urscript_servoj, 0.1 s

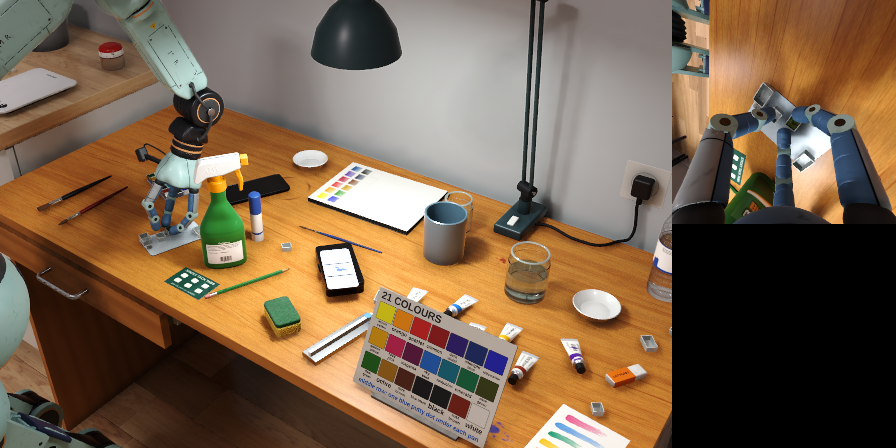R joints 13 47 101 5 49 1, 365 -85 775, -39 13 -91, 87 -28 -41, 23, tips 0 -20 146, 17 10 146, -16 9 146. Torso joints 271. Base. Camera -486 -1078 1615, 68 47 -56, 56 -83 -1
servoj([0.2278, 0.8116, 1.7675, 0.0854, 0.8495, 0.0110])
rq_move(214)
set_thumb([0.000, -0.020, 0.146])
set_index([0.017, 0.010, 0.146])
set_middle([-0.016, 0.009, 0.146])
set_torso([0.271])
set_base([0.000, 0.000, 0.0000])

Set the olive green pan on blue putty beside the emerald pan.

rq_move(216)
set_thumb([0.000, -0.017, 0.147])
set_index([0.015, 0.009, 0.146])
set_middle([-0.015, 0.008, 0.146])
